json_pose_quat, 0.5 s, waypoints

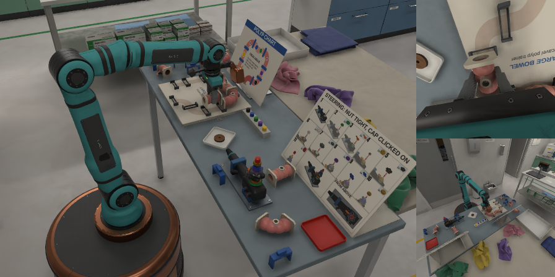R 533 -78 930, 0 0 -100, 33 94 0, 38. Base. Camera -420 -1108 1848, 52 58 -63, 74 -67 0
{"arm": {"position": [0.533, -0.078, 0.930], "rotation": [0.000, -0.168, -0.986, 0.000], "gripper": 0.038}, "base": [0.000, 0.000, 0.000]}

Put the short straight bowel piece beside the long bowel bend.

{"arm": {"position": [0.533, -0.076, 0.920], "rotation": [0.000, -0.168, -0.986, -0.002], "gripper": 0.028}}
